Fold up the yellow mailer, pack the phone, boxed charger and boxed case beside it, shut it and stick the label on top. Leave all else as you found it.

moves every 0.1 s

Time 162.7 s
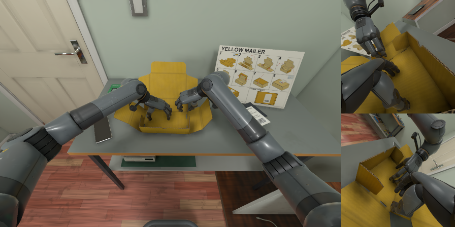C546 R527621374501597526400500505028t517525623i526569625m506569624r487540567e587598288 L490632369502600500401502486079t517501623i528405625m506405625r483405621e415580297 E500547

R501496515
R501498515
R501499515
R501500514
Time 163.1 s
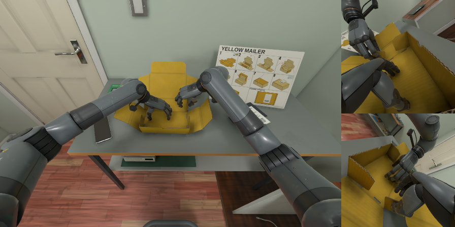C546 R527619380501597526400500504028t517525623i526569625m506569624r487540567e585594292 L490632369502600500401502486079t517501623i528405625m506405624r483405621e415580297 E500547

R501501509
R501501504
hold
hold
R501503504t500501500i500498500m500498500
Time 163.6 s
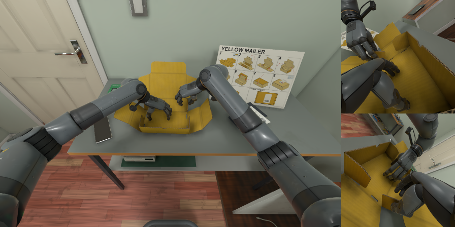C546 R527619381501597526400500505028t517525623i526569625m506569624r487540567e584593294 L490632369502600500401502486079t517501623i528405625m506405624r483405621e415580297 E500547

R501504507t500504500i500495500m500495500
hold
Rt500504500i499495500m500495500
Rt500503500i499495500m500495500
